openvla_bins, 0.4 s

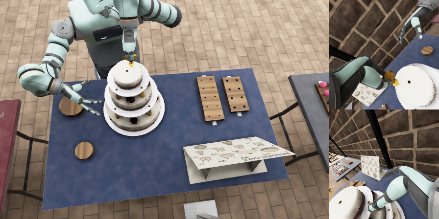R -265 -68 788, 70 -25 67, 44 89 -12, 81, tips 13 -6 104, 18 84 105, 4 129 86. L -129 -192 781, -4 39 92, -11 -92 39, 0, tips 13 -29 105, 14 -44 106, 5 -37 58. Base. Camera 1117, 5 -39 -92

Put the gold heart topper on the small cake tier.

128 128 128 128 128 128 254 128 128 128 128 128 128 128 128 128 111 129 136 128 128 128 0 128 128 128 128 128 128 128 128 128 128 128 128
